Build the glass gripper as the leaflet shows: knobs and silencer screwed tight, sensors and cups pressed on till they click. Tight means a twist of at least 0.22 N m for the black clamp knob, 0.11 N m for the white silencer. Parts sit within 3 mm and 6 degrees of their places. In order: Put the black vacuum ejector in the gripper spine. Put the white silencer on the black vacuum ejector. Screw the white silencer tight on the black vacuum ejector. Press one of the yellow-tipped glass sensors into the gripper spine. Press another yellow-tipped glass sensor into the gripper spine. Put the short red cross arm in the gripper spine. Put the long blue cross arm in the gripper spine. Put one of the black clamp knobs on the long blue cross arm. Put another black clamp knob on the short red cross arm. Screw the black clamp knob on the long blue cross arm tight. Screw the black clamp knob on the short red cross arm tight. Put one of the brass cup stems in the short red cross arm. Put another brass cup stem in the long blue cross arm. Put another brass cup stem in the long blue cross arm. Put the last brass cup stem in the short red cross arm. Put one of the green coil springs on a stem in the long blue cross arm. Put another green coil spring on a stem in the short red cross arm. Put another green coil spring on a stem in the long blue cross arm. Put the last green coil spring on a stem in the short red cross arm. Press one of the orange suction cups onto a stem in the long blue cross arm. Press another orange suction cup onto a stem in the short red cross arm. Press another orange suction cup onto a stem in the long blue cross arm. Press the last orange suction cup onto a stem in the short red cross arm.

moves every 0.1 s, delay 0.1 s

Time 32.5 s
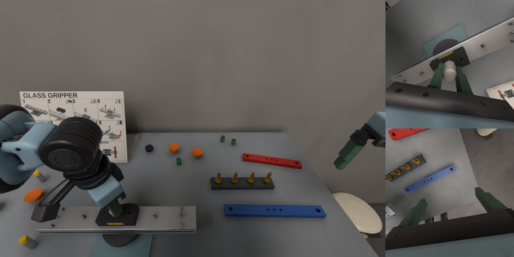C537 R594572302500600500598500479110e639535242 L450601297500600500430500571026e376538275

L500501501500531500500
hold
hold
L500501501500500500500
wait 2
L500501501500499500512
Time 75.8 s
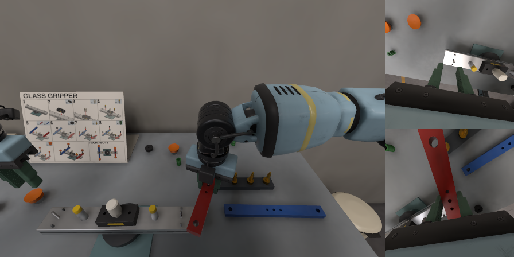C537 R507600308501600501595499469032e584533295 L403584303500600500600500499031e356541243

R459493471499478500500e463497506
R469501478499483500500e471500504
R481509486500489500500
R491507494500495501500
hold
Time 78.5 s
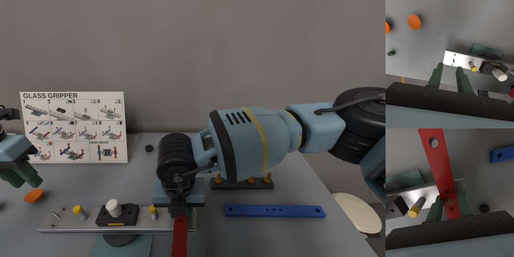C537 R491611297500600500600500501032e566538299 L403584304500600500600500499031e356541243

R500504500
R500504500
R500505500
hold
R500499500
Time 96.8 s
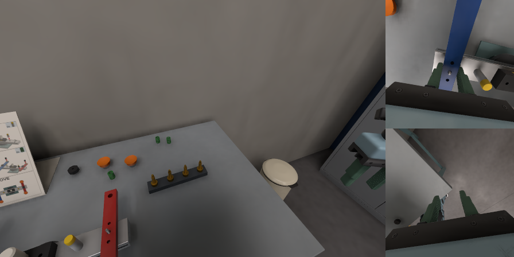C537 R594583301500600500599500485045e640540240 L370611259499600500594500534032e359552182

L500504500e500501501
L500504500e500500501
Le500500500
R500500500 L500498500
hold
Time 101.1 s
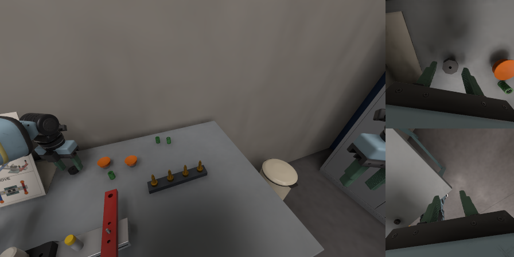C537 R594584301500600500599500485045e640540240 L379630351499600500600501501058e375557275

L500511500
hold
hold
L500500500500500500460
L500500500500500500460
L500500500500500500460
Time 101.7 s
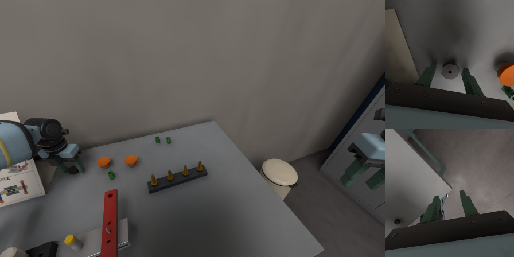C537 R594584301500600500599500485045e640540240 L379634351499600501600501501057e376559275

L500500500500500500460
L500500500500500500490
L500500500500500500490
L500500500500500500490
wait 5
L500486498
L500472495
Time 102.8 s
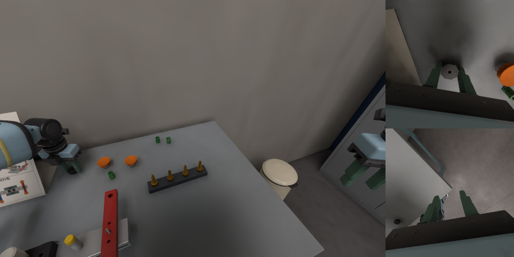C537 R594584301500600500599500485045e640540240 L379634351499600500600501501036e376559275

L499461485500498500500
L498460473499497500500
L497467461499496499500
L496478452499495499500e471488456
L495485448499494500500e473491451
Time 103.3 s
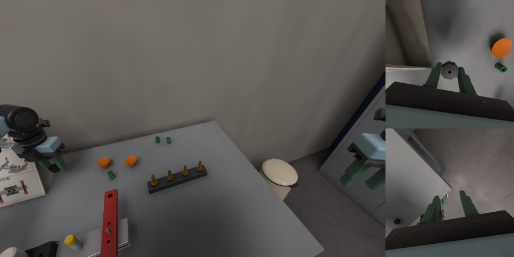C537 R594584301500600500599500485045e640540240 L378615337499600501600501506036e366551264

L496487446499494500500e477495450
L496487446499494499500
L496488446499495499500
L496489446499495500500
L496488446500494500500
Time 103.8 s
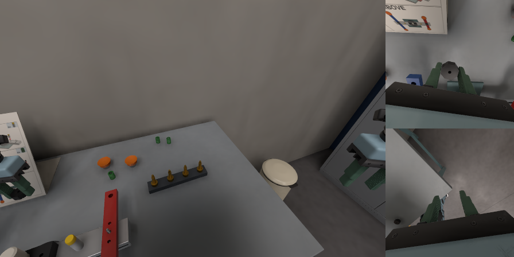C537 R594584302500600500599500485045e640540240 L375608309499600500599501516036e354549237

L496489446499494500500
L496489446499494499500e498503446
L495490446499494499500e502507445
L495490446500494500500
L496490446500495500500
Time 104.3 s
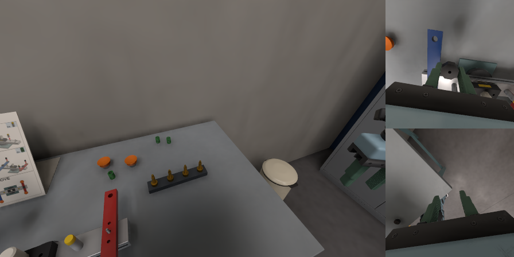C537 R594584301500600500599500485045e640540240 L372602280499600501596500527036e352550208

L497493447499495500500
L498500460499496499500e514506459
Re500500500 L498508474499497499500
L498508488e506500487
Le502497496
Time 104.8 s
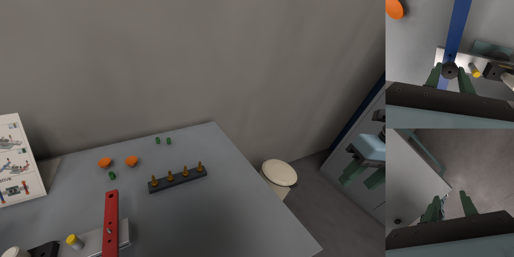C537 R594585302500600500599500485045e640540240 L370602259500600500594500534036e358553183

hold
hold
L500500500
L500502500
L499503500500499501500
L499503500
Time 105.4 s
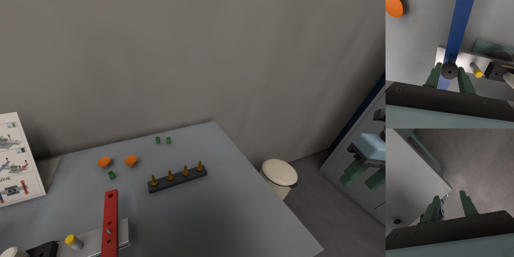C537 R594584302500600500599500485045e640540240 L370602259500600500594500534036e359552182

L499503501
L500504501
L500504500
L500504499
L500505500
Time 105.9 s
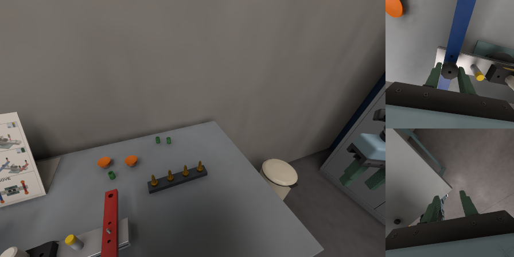C537 R594584302500600500599500485045e640540240 L370604259499600500594501535036e359552182

L500505500
L500504500
L500504500
L500505500
L500505500
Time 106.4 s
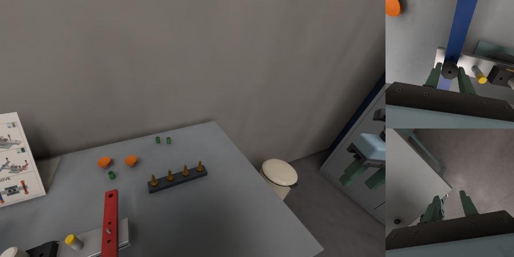C537 R594584302500600500599500485045e640540240 L370607259499600500594501535036e359552182

L500500500
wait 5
L500500500500500500515
hold
hold
hold
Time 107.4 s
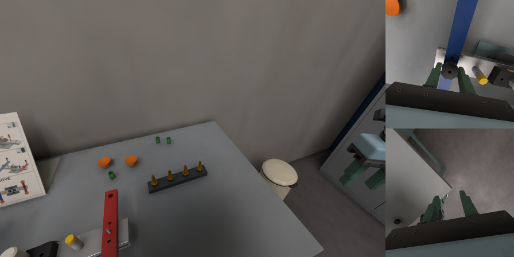C537 R594584302500600500599500485045e640540240 L370607259499600500594501535036e359552182

hold
hold
hold
L500492500
L500481500
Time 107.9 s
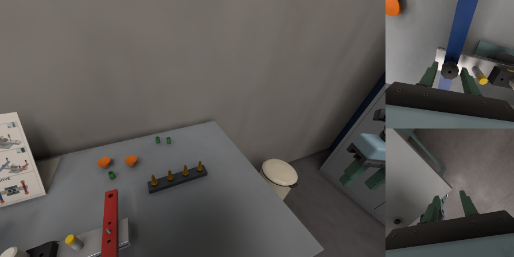C537 R594584302500600500599500485045e640540240 L370607259499600500594501535051e359552182

L500476500
L500476500
L500484500e499502503
L500493501
hold
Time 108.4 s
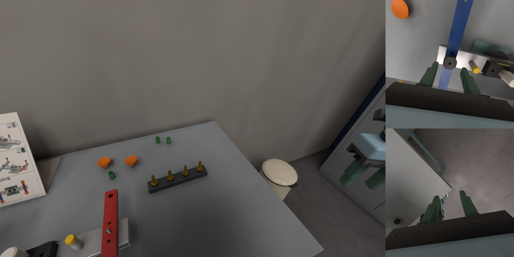C537 R594584302500600500599500485045e640540240 L370597259499600500594501535051e359551183

hold
hold
B499501501
B498505503
B496509506
L499501499500501499500 B494513509
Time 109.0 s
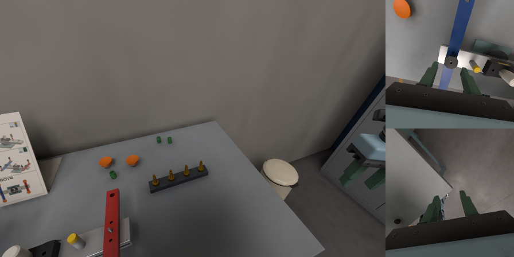C537 R594584302500600500599500485045e640540240 L370596259499600500594501535051e358552183

L499501499 B492517512
B490521515
B488524517
B487527519
B485530521
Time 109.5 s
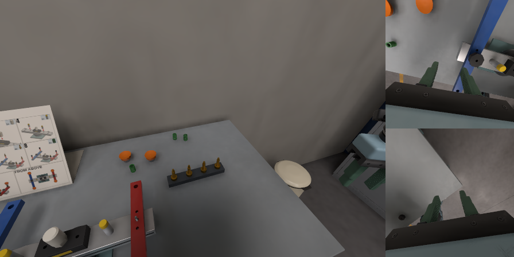C537 R594584302500600500599500485045e642540240 L370596259499600500594501534051e360552184

B484533523
B483535524
B482536525
B482537526
B482537527
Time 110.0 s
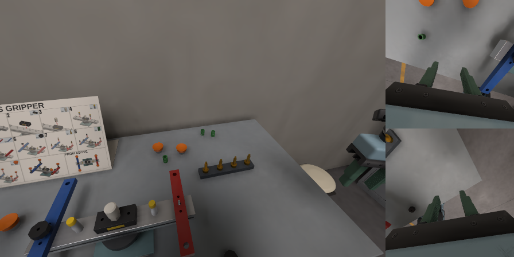C537 R594584302500600500599500485045e643540240 L370597259499600500594500534051e360552185

B481538527
B481538527
B482537526
B483535525
B484534524
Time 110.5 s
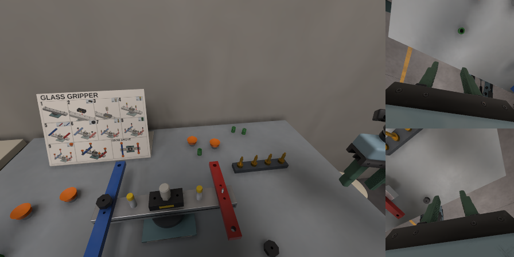C537 R594584302500600500599500485045e643540240 L370597259500600500594500534051e361552185

B485532522
B486529520
B487526519
B488523517
B490520514
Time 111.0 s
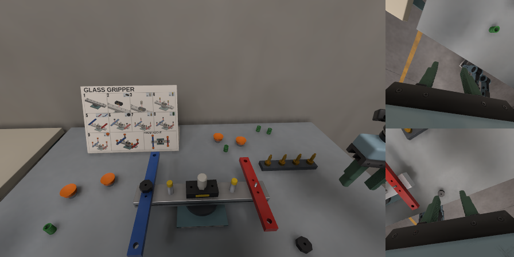C537 R594584302500600500599500485045e642540240 L370597259500600500594500534051e360552185

B493516511
B495512508
B496507505
B498503502
hold
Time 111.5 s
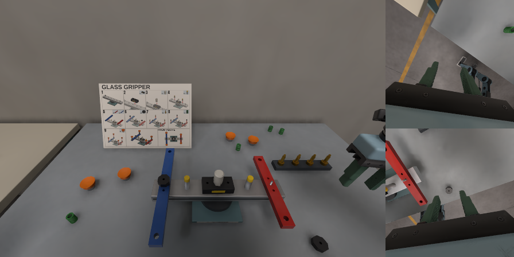C537 R594584302500600500599500485045e641540240 L370597259500600500594500534051e359552183

hold
hold
hold
hold
hold
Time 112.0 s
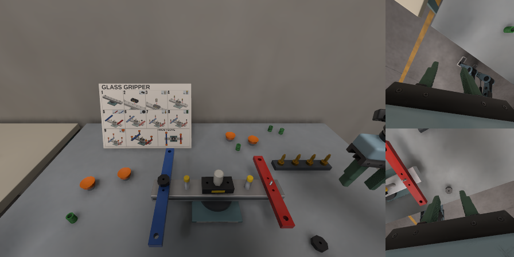C537 R594584302500600500599500485045e640540240 L370596259499600500594500534051e359552183

hold
R498511496500496500513
R495524491500492499500
R493536486500488499500
R492542483500485500500
R492546482500484500500
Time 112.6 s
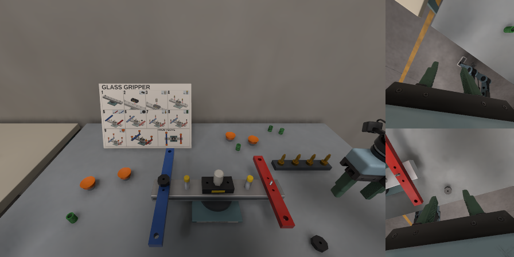C537 R592593298501600500600499496058e641543239 L370596259499600500594500534051e359552183

R491547482500484500500
R491547482500484500500
R492544482500485500500
R494536487500489500500
R496527492500492500500
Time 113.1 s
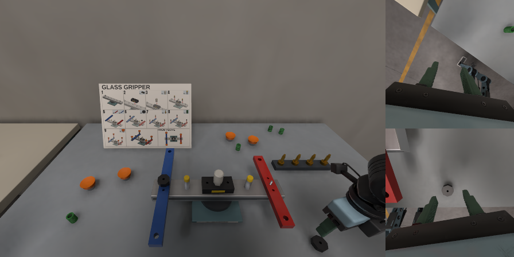C537 R587618288501600500597499525058e642549236 L370596259499600500594500534051e358552183

R498515496
hold
hold
hold
hold
hold
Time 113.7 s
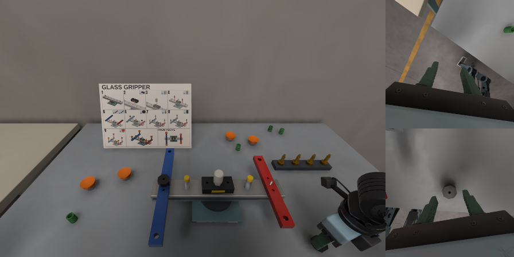C537 R586626286501600500595499532058e642551236 L370596259499600500594500534051e358552183

R500500501
hold
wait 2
R500509500500499501500e500497502
R500518499e499499504
R500521500500499500500e499504505
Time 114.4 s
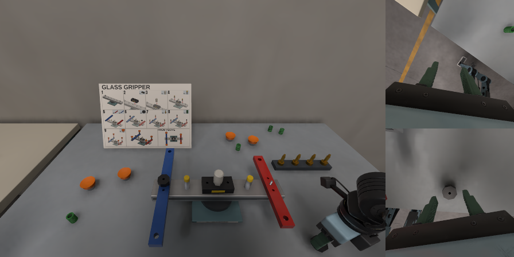C537 R586627286500600499595500532058e642550237 L370596259499600500594500534051e358552183

R500519499500499500500e498505505
R500511500
R500503500
hold
R500499500500500500460
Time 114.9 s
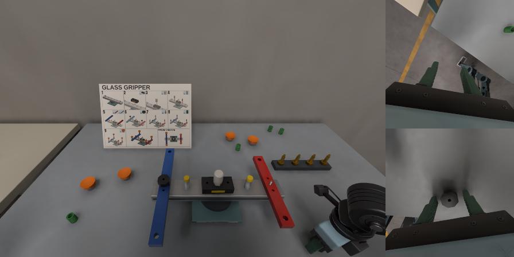C537 R586635286500600500594500534058e641552239 L370597259499600500594500534051e358552183

R500500500500500500460
R500500500500500500460
R500500500500500500463
hold
hold
R498486502
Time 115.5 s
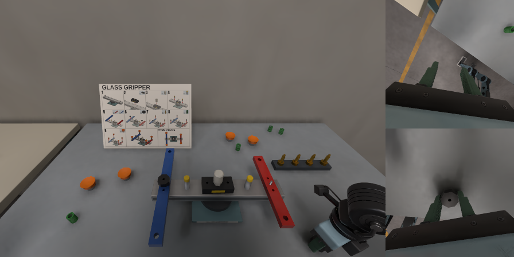C537 R586635286500600500594500534036e641552239 L370597259499600500594500534051e358552183

R494472506500502500500
R488461514500504499500
R482457521500506499500
R478456525500508500500
R476459527500509500500e485483534
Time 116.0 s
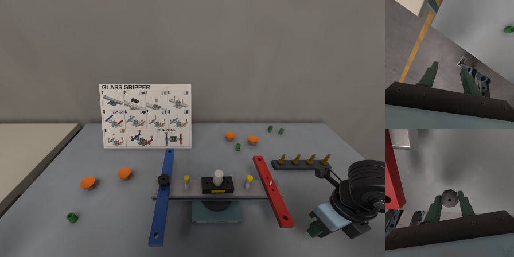C537 R581619292501600500596499528036e640548244 L370597259499600500594500534051e358552183

R473464532500510500500e482481538
R470470535500511500500e477484541
R467477538500511501500e473486541
R467484539500511501500
R474498530500509500500
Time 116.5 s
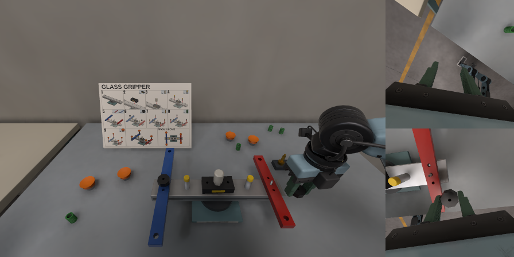C537 R567601309501600500600499509036e629539264 L370596259499600500594501534051e359552183

R483509520500506500500
R493509509
R499504503501501501500
R500501500
hold
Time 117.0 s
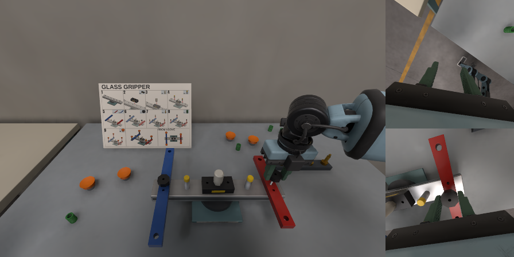C537 R559602319501600500600499499036e621539273 L370596259499600500594501534051e358552183

hold
R500501500
R501503499499500500500
R501504499
R500504500
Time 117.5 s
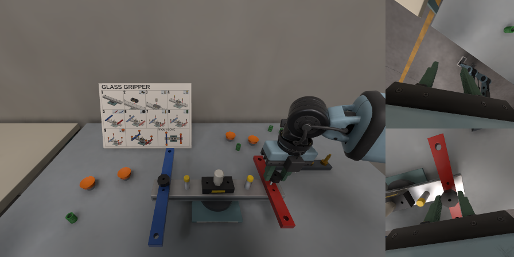C537 R559603319500600499600500499036e621539273 L370596259499600500594500534051e358552183

R500504500
R500504500
R500504500
R500504500
R500505500
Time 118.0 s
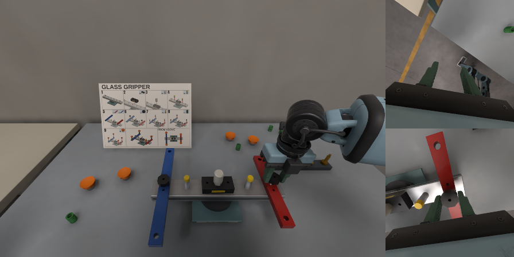C537 R559605319500600499600500499036e621540274 L370596259499600500594500534051e358552183

R500505500
R500505500
R500504500
R500504500
R500504500
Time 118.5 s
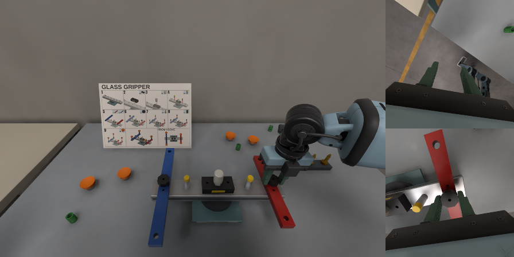C537 R559607319501600499600499499036e621541274 L370596259499600500594500534051e359552183

hold
R500500500
hold
hold
hold
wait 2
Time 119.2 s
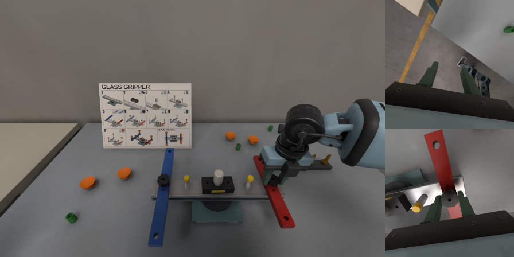C537 R559607319500600499600500499036e621541274 L370596259499600500594500534051e359552183

L512500507500501500504
L526500515500503500500
L538500523500504500500
L545500527500504500500
L548500528500504500500
